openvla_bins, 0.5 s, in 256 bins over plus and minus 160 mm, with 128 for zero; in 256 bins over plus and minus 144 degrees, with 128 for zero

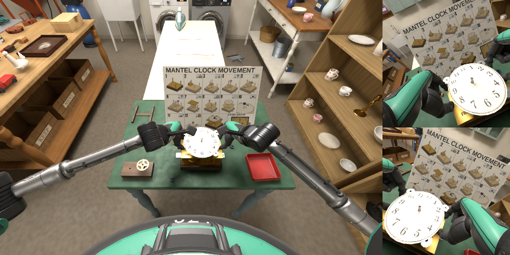R 117 55 618, -28 59 76, 1 -79 61, 17, tips 15 25 125, 15 69 125, 6 43 74, -10 40 66, -22 39 60. L -37 55 617, 27 60 76, 0 79 -62, 17, tips 15 -24 124, 16 -69 126, 6 -43 74, -10 -40 66, -21 -39 60. Base. Head 0 52. Camera 1489, 0 -62 -78

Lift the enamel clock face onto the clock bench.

123 128 128 128 128 128 43 129 128 127 128 128 128 128 128 128 128 128 128 128 128 128 133 128 128 128 128 128 45 128 128 128 128 128 127 128 128 128 128 128 128 128 128 128 128 128 128 128 128
